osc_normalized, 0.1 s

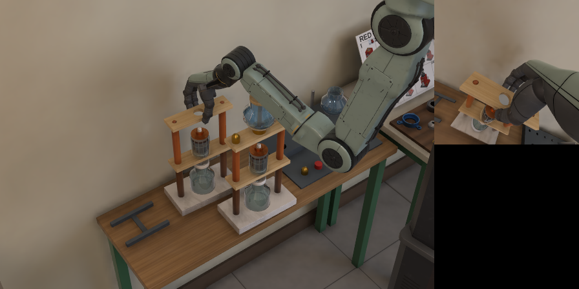R 634 58 338, 4 14 -99, 97 -23 1, 50, tips 20 21 149, 31 90 150, 8 90 150, -13 52 67. Base. Camera -410 994 1509, 53 -51 -68, -71 -71 -2

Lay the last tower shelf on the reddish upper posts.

[0.000, -0.001, -0.017, 0.000, 0.000, 0.000, 0.38, 0.000, 0.000, 0.000, 0.000, 0.000, 0.000, 0.000, 0.000, 0.000, 0.000, 0.000, 0.000, 0.000, 0.000, 0.000]
